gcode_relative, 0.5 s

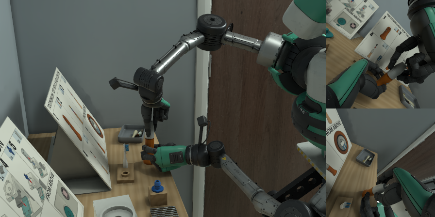R 514 -205 113, 5 -3 -100, -26 -97 1, 19, tips 15 28 124, 24 62 125, 7 62 125, -10 43 56, -22 42 51. L 514 -197 55, 50 -84 -21, -86 -52 1, 20, tips 13 -27 124, 22 -62 125, 4 -63 125, -10 -43 56, -22 -42 51. Base. Camera 536 848 562, -6 -94 -34, -100 6 -1

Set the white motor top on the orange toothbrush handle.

T1 G91 G1 X-0.5 Y0.0 Z0.1 A-0.2 B-0.3 C0.6 S24.6
T1 M100 (thumb) -2.7 -18.8 4.7
T1 M100 (index) 1.5 10.3 2.1
T1 M100 (middle) 0.5 10.3 2.6
T2 G91 G1 X0.0 Y0.0 Z0.0 A0.0 B0.0 C0.0 S5.4
